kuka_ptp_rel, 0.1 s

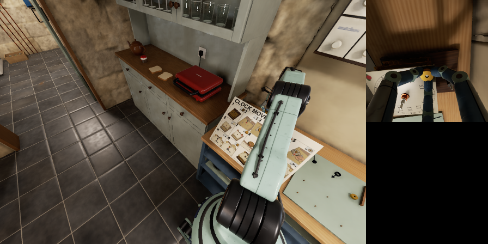R joints 74 65 42 8 71 55, 174 -668 907, 0 1 -100, -66 -75 -1, 17, tips 0 -17 146, 14 9 146, -13 11 146. Torso joints 281. Base. Camera 32 159 1529, 51 -42 -75, -64 -77 0

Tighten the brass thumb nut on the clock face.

PTP_REL {A1 0.03, A2 -0.01, A3 0.03, A4 0.09, A5 -0.05, A6 12.05}
GRIP(2.5)
